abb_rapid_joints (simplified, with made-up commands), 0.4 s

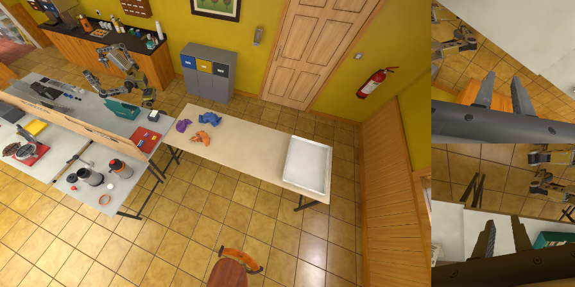R joints 147 41 -123 92 -39 90 -48, 409 -183 336, 0 24 -97, -100 0 0, 26. L joints 118 46 -80 92 -58 107 -34, 408 183 337, 0 -24 -97, 100 0 0, 26. Torso joints 337. Base. Camera -1033 1970 1733, -1 -51 -86, -100 5 -1
T_ROB_R: MoveAbsJ [147.3,41.5,-123.0,91.7,-39.4,89.6,-48.5], v10, fine, tool0;
T_ROB_R: g_MoveTo 26.0;
T_ROB_L: MoveAbsJ [118.0,46.0,-80.4,91.6,-58.5,106.8,-33.6], v10, fine, tool0;
T_ROB_L: g_MoveTo 26.3;
Set_torso [336.8];
Set_base [0.0,0.0,0.0];

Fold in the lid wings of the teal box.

T_ROB_R: MoveAbsJ [147.3,41.4,-123.0,91.6,-39.4,89.6,-48.5], v30, fine, tool0;
T_ROB_L: MoveAbsJ [118.0,46.0,-80.4,91.5,-58.5,106.8,-33.7], v30, fine, tool0;
Set_base [-0.9,0.0,1.1];
